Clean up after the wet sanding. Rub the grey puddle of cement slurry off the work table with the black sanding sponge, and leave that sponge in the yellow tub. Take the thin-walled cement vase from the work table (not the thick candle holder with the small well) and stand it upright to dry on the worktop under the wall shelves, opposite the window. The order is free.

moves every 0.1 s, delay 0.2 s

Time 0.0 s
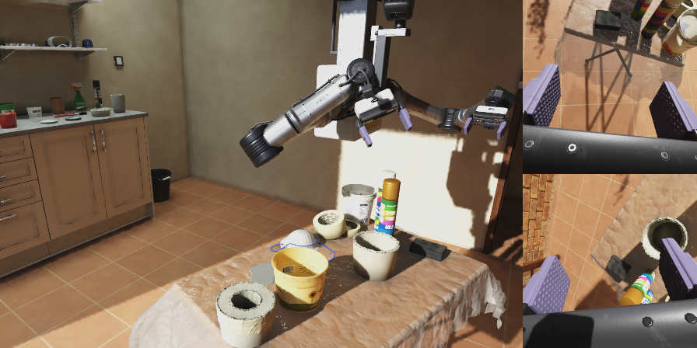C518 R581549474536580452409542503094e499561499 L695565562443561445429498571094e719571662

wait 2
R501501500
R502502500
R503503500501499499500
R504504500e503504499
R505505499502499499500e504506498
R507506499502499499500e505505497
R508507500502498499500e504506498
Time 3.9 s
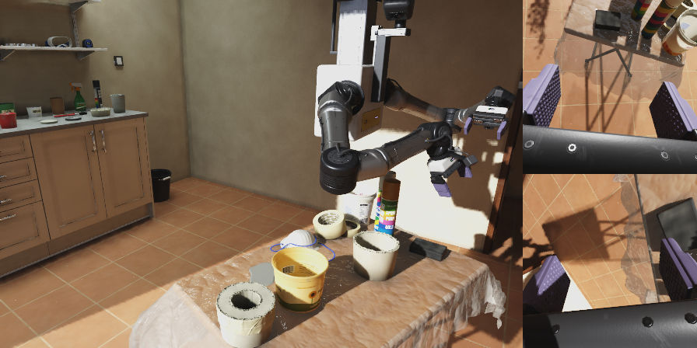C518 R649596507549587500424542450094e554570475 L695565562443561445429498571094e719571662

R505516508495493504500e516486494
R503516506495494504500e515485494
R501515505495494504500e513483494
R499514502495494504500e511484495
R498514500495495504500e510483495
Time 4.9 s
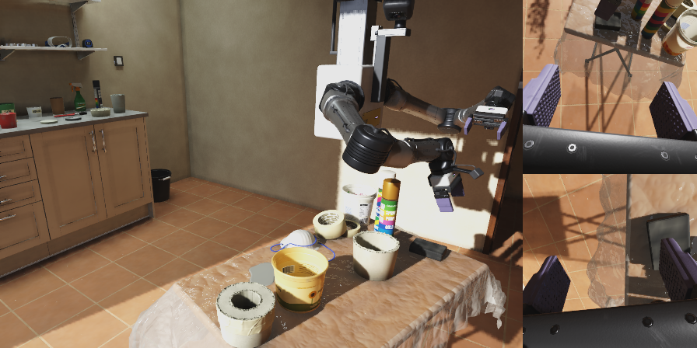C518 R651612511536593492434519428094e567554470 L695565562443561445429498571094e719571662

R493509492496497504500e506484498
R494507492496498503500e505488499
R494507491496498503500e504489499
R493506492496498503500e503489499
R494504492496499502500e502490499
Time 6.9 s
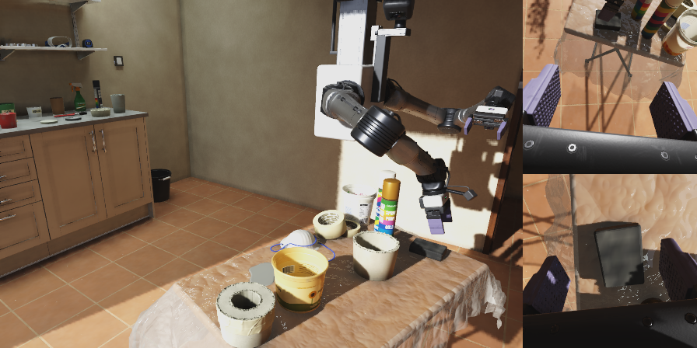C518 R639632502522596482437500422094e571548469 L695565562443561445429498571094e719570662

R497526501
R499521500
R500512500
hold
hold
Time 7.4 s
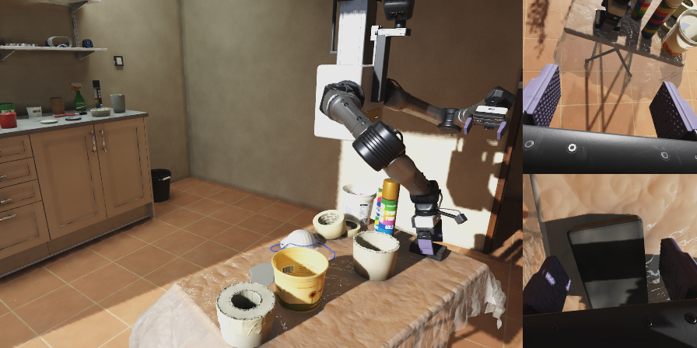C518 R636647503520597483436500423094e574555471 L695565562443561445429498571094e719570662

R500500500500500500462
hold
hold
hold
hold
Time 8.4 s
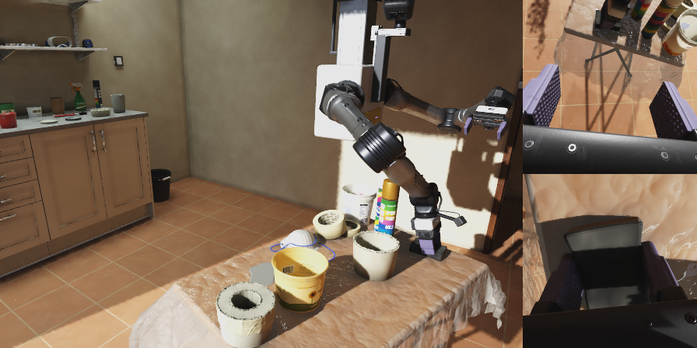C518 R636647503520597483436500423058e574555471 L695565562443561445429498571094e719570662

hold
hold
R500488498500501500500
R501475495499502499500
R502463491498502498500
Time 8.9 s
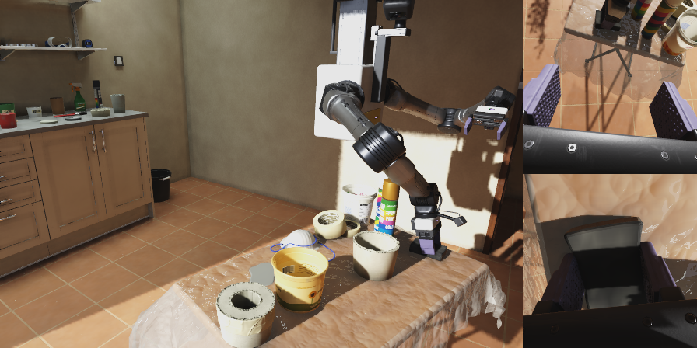C518 R636647503520597483436500423058e573554470 L695565562443561445429498571094e719570662

R501455488498503498500e484473495
R495453484498503498500e475472496
R488455479498504498500e465475498
R479461474498509498500e458480501
R472469471498513498500
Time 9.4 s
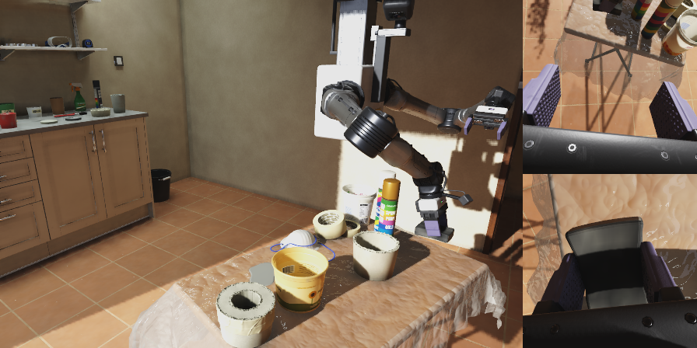C518 R635624497523595479432500426057e560541468 L695565562443560445429498571094e719570662

R466478469498514499500
R461486468498514499500
R458491467498514499500
R458495468499513499500
R456497471499513500500
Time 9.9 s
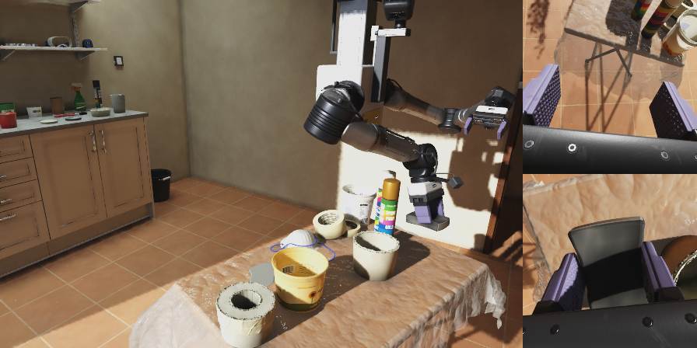C518 R617611480519594470417500445057e532538474 L695565562443560445429498571094e719571662

R454497475498513500500
R452497480498513499500
R449498484498513499500
R448499489499512500500e456507536
R448499494500512500500e458508539
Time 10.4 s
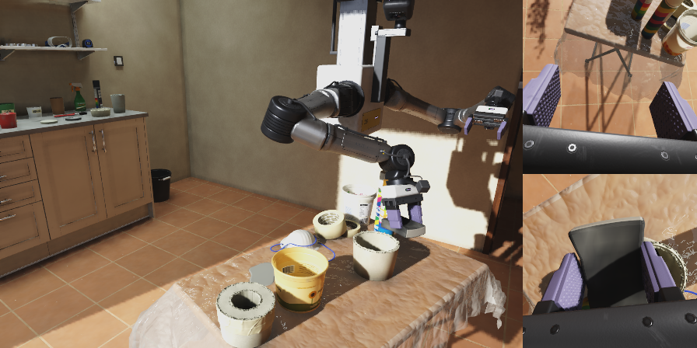C518 R591609466513592464406500467057e506540488 L695565562443560445429498571094e719571662

R448500499500511500500e461507542
R447500503500510501500e464504544
R448500506500509500500e467503547
R449501509501509500500e471500547
R449502512501509500500e474498549
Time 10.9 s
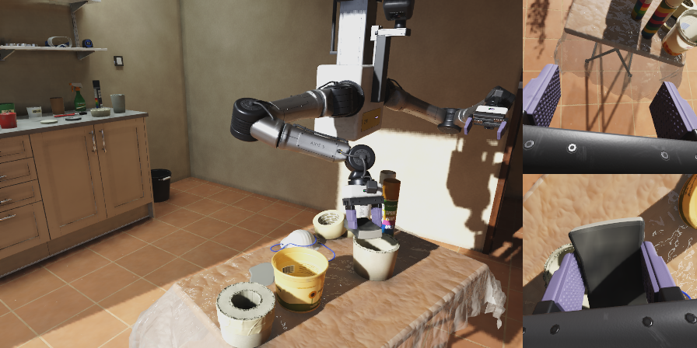C518 R562609465505592462401500487057e485543512 L695565562443560445429498571094e719571662

R450502514501508500500e478495549
R450501516500508500500e481493551
R450502516500508501500e485488547
R450506516501508501500e490474537 Le500501500
R451509514501509500500e496461523
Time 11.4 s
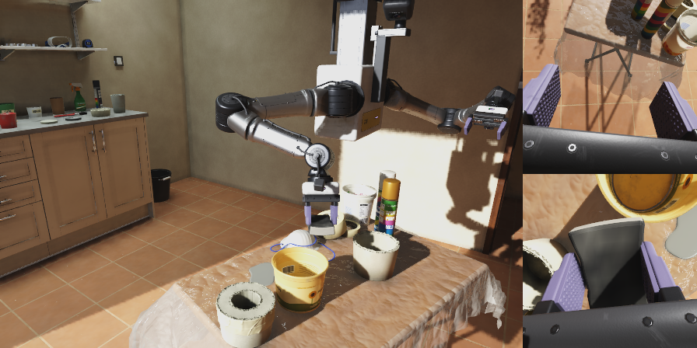C518 R534609472499593463400501504057e473540540 L695565562443560445429498571094e719570662

R452515511501510500500e500459510
R455523510502509500500e504467497
R461532508503506500500e506476484
R468539505505503499500
R476542501505502499500
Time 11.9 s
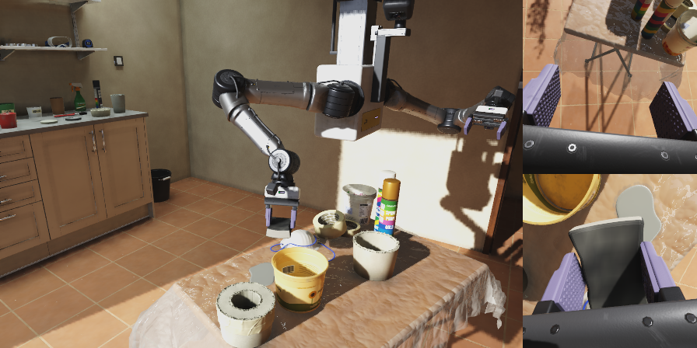C518 R508618479493594466402500520057e473522543 L695565562443560445429498571094e719571662

R483542499505502499500e503521479
R490534499
R494524498502501500500
R497512499
hold
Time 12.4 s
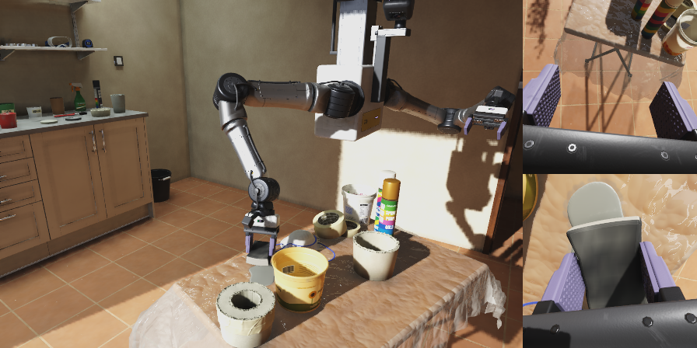C518 R498639479494596474403500523057e475530532 L695565562443561445429498571094e719571662

hold
hold
R498509501
R496518503e500514498
R497518503e500514498
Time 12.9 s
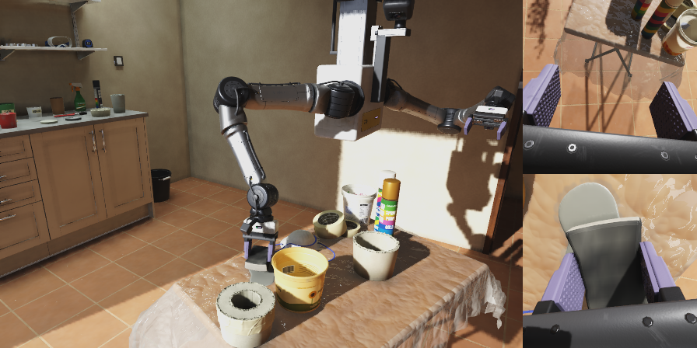C518 R497641479494596474403500524057e475531531 L695565562443561445429498571094e719571662

R498513502e499511500
R501507498e501507498
R502501495e501502495
R502492493e502493495 Le500500499
R501485490e503486493
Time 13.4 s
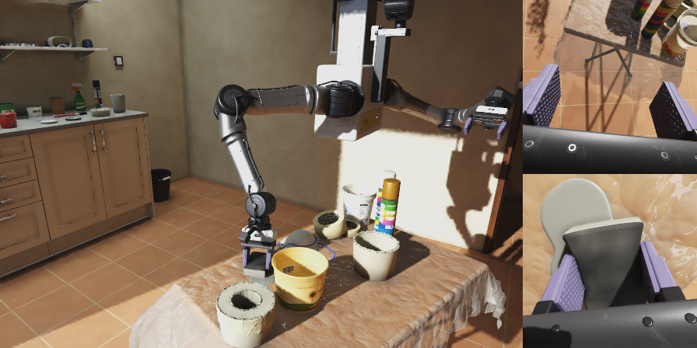C518 R496648479494596474403500524058e476536530 L695565562443560445429498571094e719571662

R498489478e507489483
R496500469e512497472
R498510476e511504475
R500514490e506511486
R502510501e500509499
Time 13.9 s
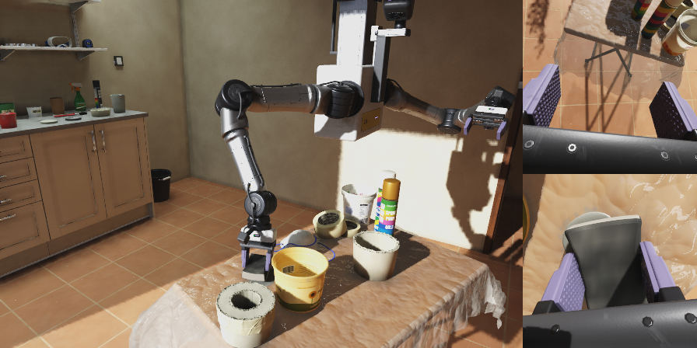C518 R495645469494596474403500523057e480533520 L695565562443560445429498571094e719571662

R504502505e498504504
R505492504e497495505 Le501500500
R506485502e498489505
R510490500e499495503
R513500498e500504499
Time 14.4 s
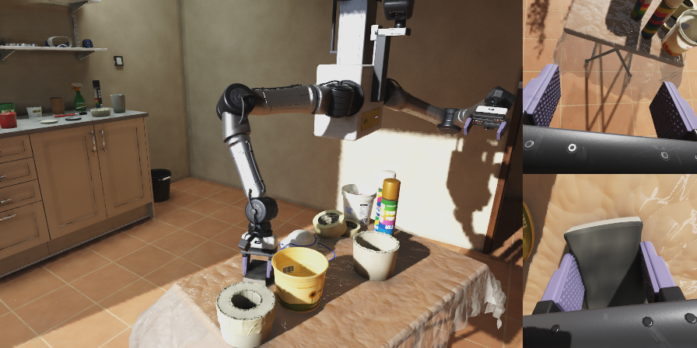C518 R497646469494596474403500523057e479533521 L695565562443561445429498571094e719570662

R511510498e501511496
R506514500e502511493
R501511504e501506497
R498502507e498502506
R500492508e496495509 Le500499500
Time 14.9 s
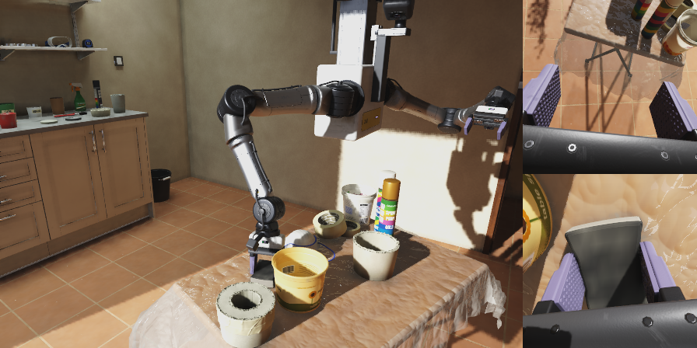C518 R502648468494596474403500523058e480536520 L695565562443561445429498571094e720571662

R505485509501500500500e496489509
R515490511e496498509
R521500514e495508508
R517510512e499513504
R508514507e501513499
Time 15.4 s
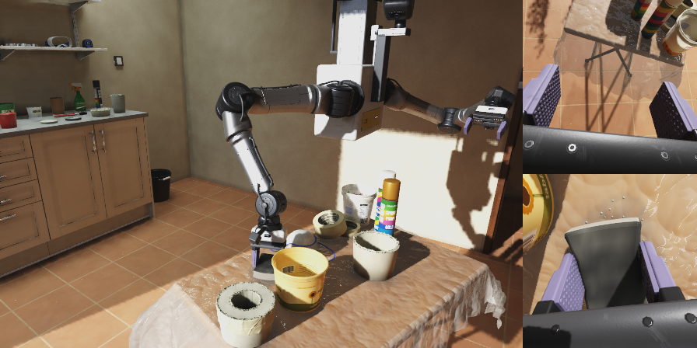C518 R506644473494597475403500523057e478536525 L695565562443560445429498571094e720570662

R502510501
hold
hold
hold
hold
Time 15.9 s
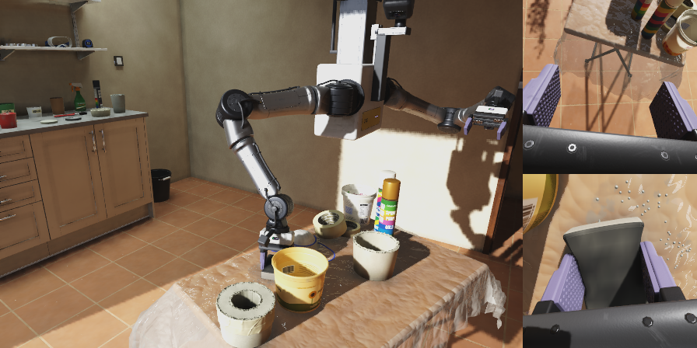C518 R509648475493597475403500524058e478539525 L695565562443560445429498571094e719570663

hold
hold
R484502507
R468501512e494490513
R461501505e498488505
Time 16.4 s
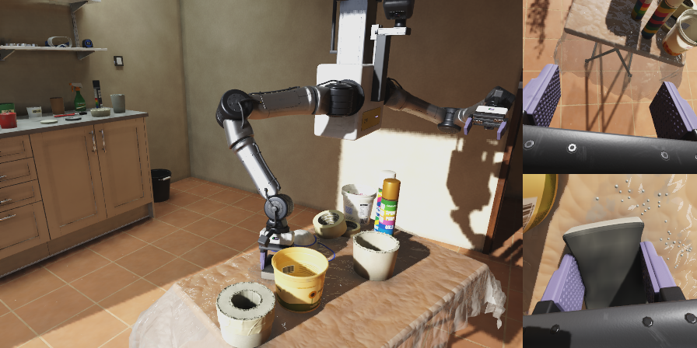C518 R509648476494597475403500523058e477538525 L695565562443561445429498571094e719570663

R465501491e504488490
R479501476e511492475
R495501468500500500500e514496471
R512501476
R524501491
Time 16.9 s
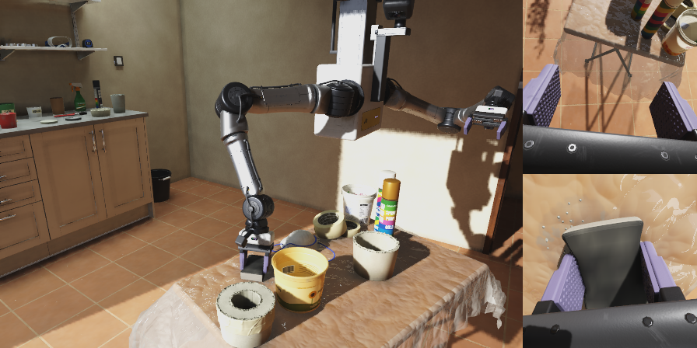C518 R493648472494597475403500523058e480533519 L695565562443561445429498571094e719570662

R529501508
R528501520e492511515
R522501526e491510520
R514502527e491507520
R494502522e493499516
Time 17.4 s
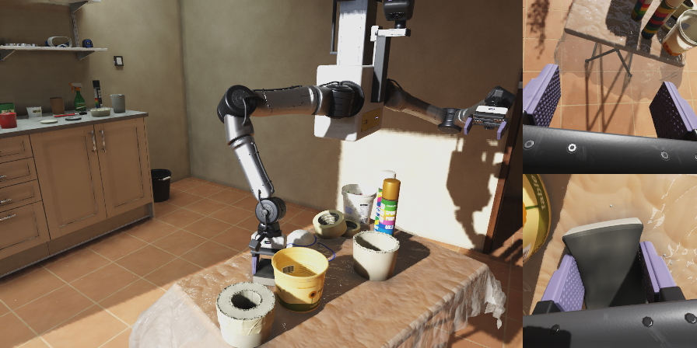C518 R506648472494597475403500523058e479537523 L695565562443560445429498571094e720571662

R475502516e494492514
R464501505e498487505
R464501494e503487493
R474501479e510490477
R487501468e516493466
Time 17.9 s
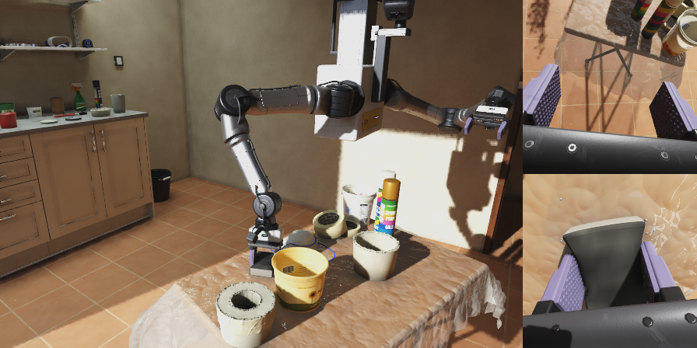C518 R497648480494597475403500523058e477534527 L695565562443561445429498571094e720570662

R504501466e516499468
R519500473
R525501494
R527501514
R528501524e489512519
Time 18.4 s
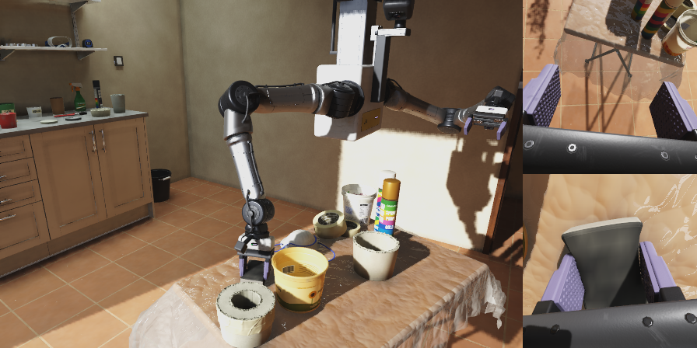C518 R497648466494597475403500523058e483533515 L695565562443560445429498571094e720570662

R527502524e492513517
R518501515e495507510
R508501505
hold
hold
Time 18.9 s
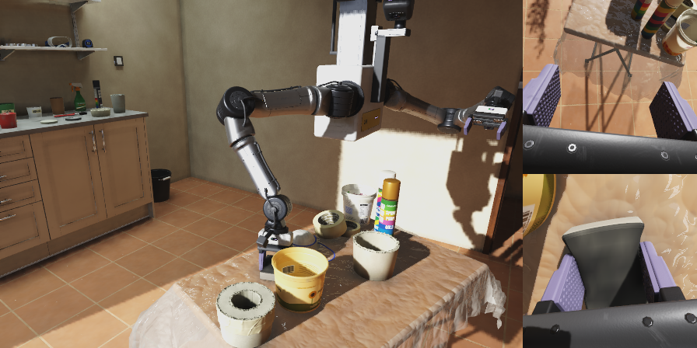C518 R509648475494596474403500524058e479537522 L695565562443561445429498571094e720570662

R501501501
hold
hold
hold
R500491502500500500500
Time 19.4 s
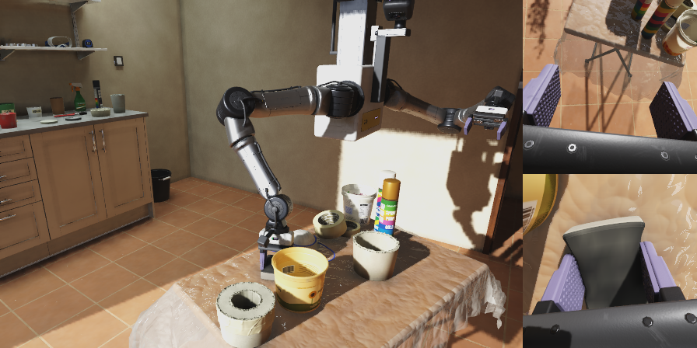C518 R509648475494597475403500524058e479537522 L695565562443560445429498571094e720570662

R499479503499500500500
R497467503498501501500e492479520
R496458503497501501500e491474526
R496453503496501501500e493469527
R497452501496502501500e496468525
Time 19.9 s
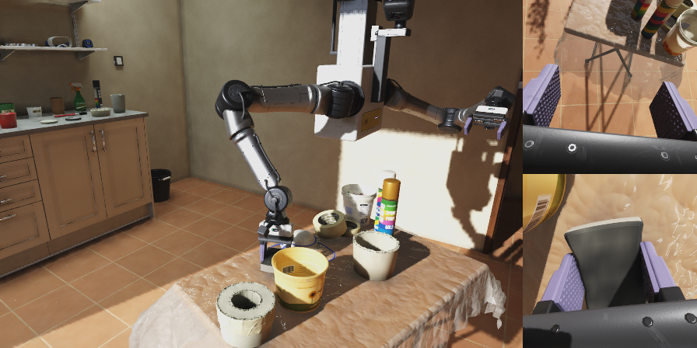C518 R508637476493596473403500524057e476528529 L695565562443560445429498571094e720570662

R501453494496501501500e499471519
R504456486496501501500e502475510
R510466474498502500500e506484492
R516479464500503499500e509495476
R520491457501503499500e512505464
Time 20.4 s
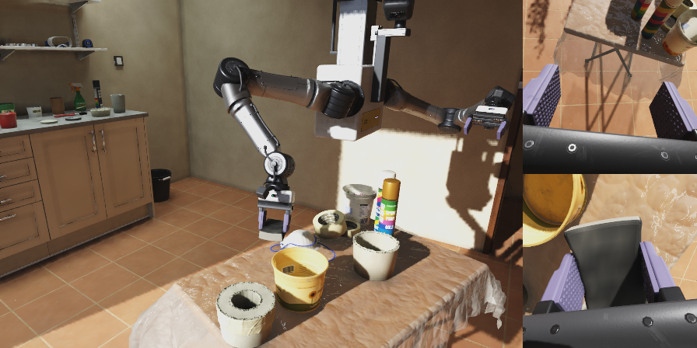C518 R508612473490594466404500527057e477514536 L695565562443561445429498571094e719570662

R521498456501503500500e513511461
R520501458501502500500e514514463
R518502463501502500500e513513469
R513502471
R509501480500501500500
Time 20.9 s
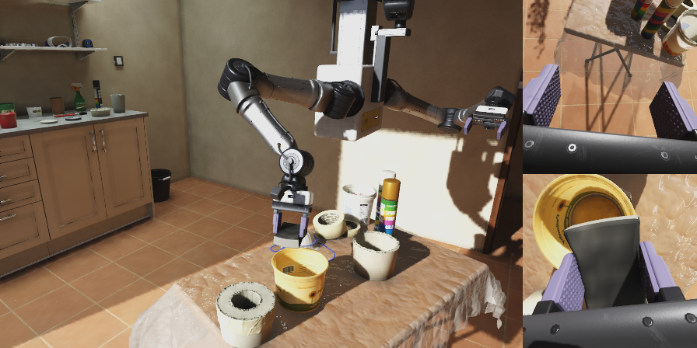C518 R519609450490594469405500532057e484519516 L695565562443561445429498571094e720570662

R505500491
hold
R499500500
hold
hold
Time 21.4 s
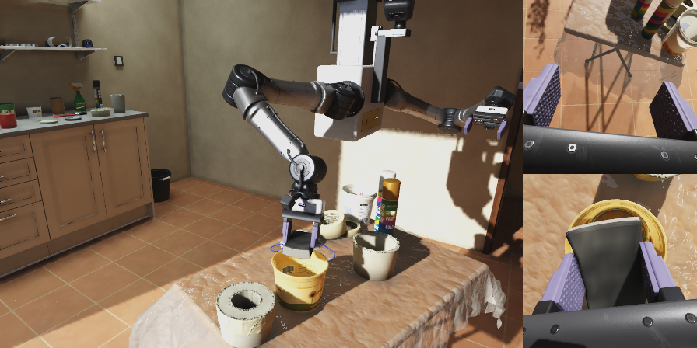C518 R522609443489595469406500533057e486521512 L695565562443561445429498571094e720570662

hold
R500510501503500498500
R500520502507500497500
R501527502510500497500
R501531502510500497500
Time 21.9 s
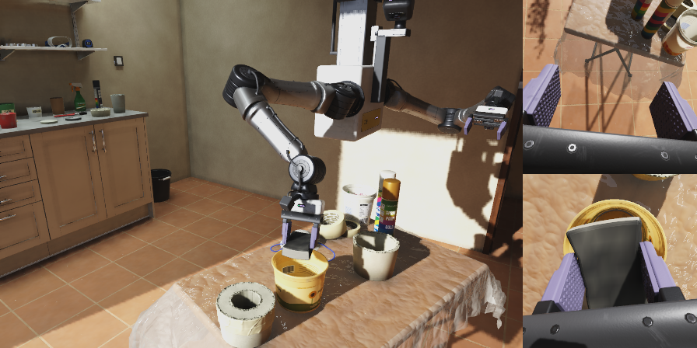C518 R522612443491596472406500533057e487522510 L695565562443561445429498571094e720570662

R500531502506500498500
R499530501e509513486
R500529500e508514488
R500528500e510510487
R500524500e510508488
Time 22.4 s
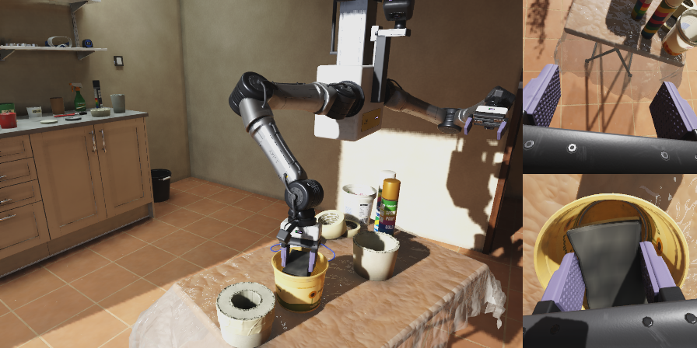C518 R522629444494598484406500533057e493528501 L695565562443561445429498571094e720570662

R500519500500500500517
R500511500
hold
hold
hold
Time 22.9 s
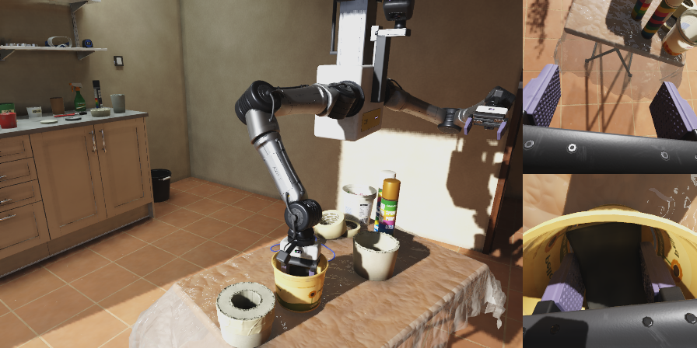C518 R522639444494598484406500533066e497531497 L695565562443561445429498571094e720570662

R500500500
hold
hold
R500488500
R500475500
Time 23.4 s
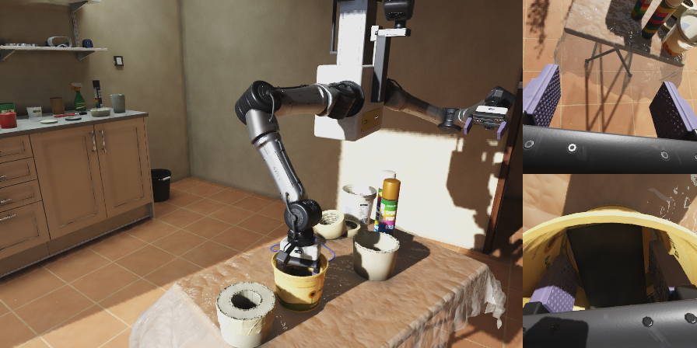C518 R522639444494598484406500533074e497531497 L695565562443561445429498571094e720570662

R499463500
R501456500500500500482
R506455503500498500500e484486523
R514459507499496499500e486490521
R523472512498491498500
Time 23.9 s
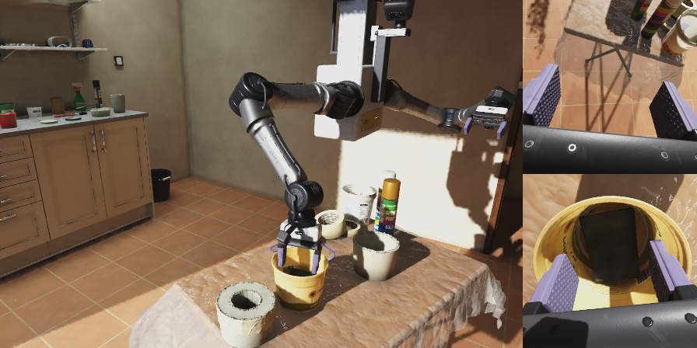C518 R523621444494598483406500533074e489524506 L695565562443560445429498571094e720570662

R531486515496486498500
R537495518495484498500
R541498520495483497500
R541500520495484497500e501505497
R540500520495484497500e501507496
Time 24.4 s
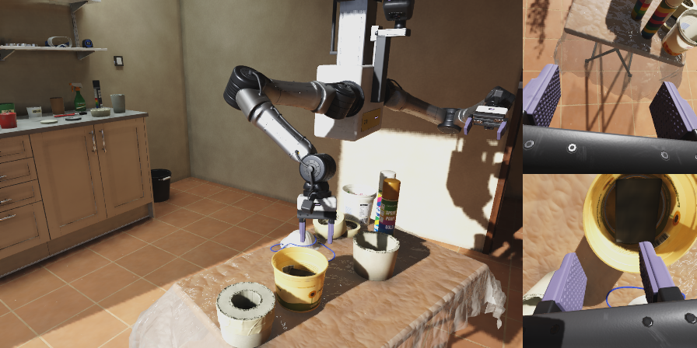C518 R538611452502597476401504511056e487521510 L695565562443561445429498571094e720570662

R540499521495483498500e505507492
R540499520495483498500e506506490
R539499519496485497500e508506488
R535499518496486497500e509506488
R527500514497489498500e507507490
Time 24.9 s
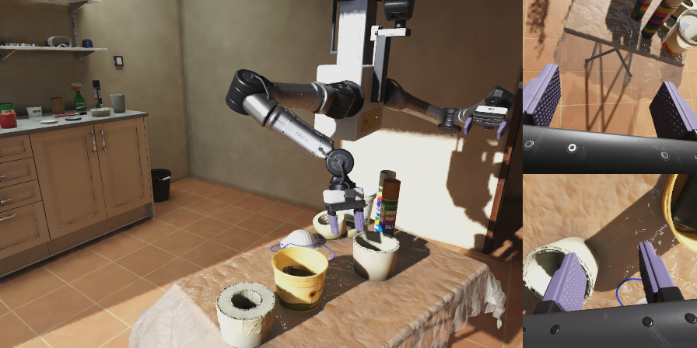C518 R560610463515594469403508479056e490525505 L695565562443561445429498571094e720570662

R518500509498493499500e505506493
R509499505
R502500502500499500500
hold
hold
